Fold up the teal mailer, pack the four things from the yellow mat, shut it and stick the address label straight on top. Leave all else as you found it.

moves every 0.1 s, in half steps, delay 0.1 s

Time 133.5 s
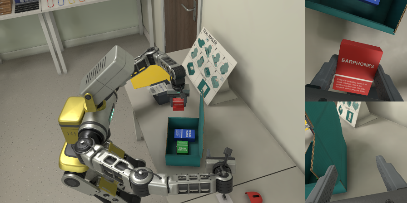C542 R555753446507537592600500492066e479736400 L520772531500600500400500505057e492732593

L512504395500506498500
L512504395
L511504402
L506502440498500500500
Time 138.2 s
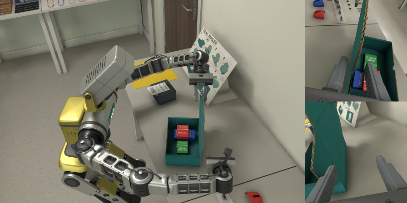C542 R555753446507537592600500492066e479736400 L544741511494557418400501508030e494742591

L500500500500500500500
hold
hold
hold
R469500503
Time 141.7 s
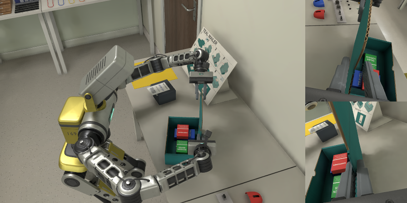C542 R540753468507537592600500492005e469734389 L545737517494557418400501508023e493740593

L550530572498500477500
L533570546498500486500
L501584518
L459562503e464534546
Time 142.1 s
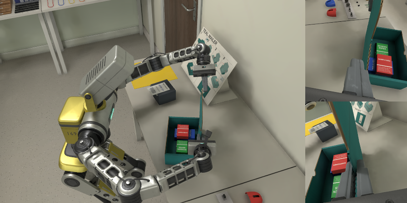C542 R540753468507537592600500492005e469734389 L552746529500557417401512508000e490747598

L432530494e454518555
L431512478
L444508460
L461504444502502500500
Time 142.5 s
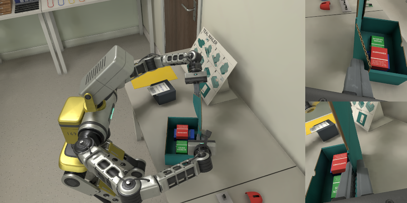C542 R539753468506537593600500494005e469734389 L541752528501556417401513507000e483749606

R500502500501504496500 L473504445
R492502501499504482500 L478510464
R486504502497502469500 L478516484
R482508501496500463500 L481520495
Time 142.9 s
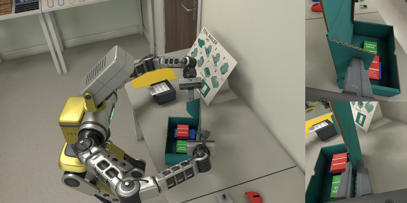C542 R538753468511537592599491492005e466735386 L533754518501557418401513508000e482750606

R481510503497500461500 L482524499
R481512503497500461500 L484524501
R484516501497500461500 L484526501
R486518502499500459500 L488530500
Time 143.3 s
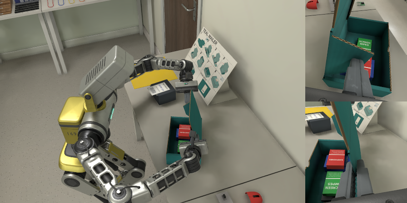C542 R534754468520536591595468492005e461737382 L530758518501557418401513508000e479752608

R486520502499498461500e474518483 L490532500
R485522504499498461500 L492532499
R487524504497498461500 L491524503502500500500
R489526502498500463500 L491494515507498497500
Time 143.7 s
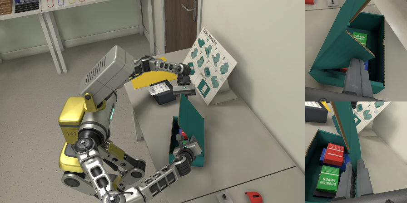C542 R530758468531530590579439494005e454742378 L527766518501557418401513508000e476755611

R490528500498500463500 L489466527514498492500
R486528502498498463500 L485454530516498491500
R486526502497500469500 L480458523516498493500
R492516501499500484500 L474460510516496493500
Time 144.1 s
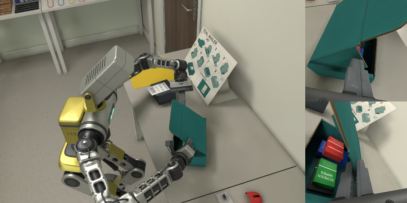C542 R527763469538523590560420495005e449748375 L524759523505564424402517508000e474749614

L472458495516496493500
L472458487516498493500
L471462483516498493500
L468468476515496495500
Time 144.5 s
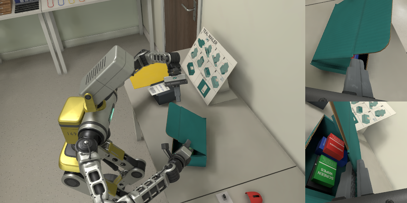C542 R527764469539522590556417496005e448749375 L518751523510572431403522508000e475745613

L464474471515496495500
R500504498502500500500 L463478469515496495500
L465482457513496494500e530460465
L478492429515498496500e549456441
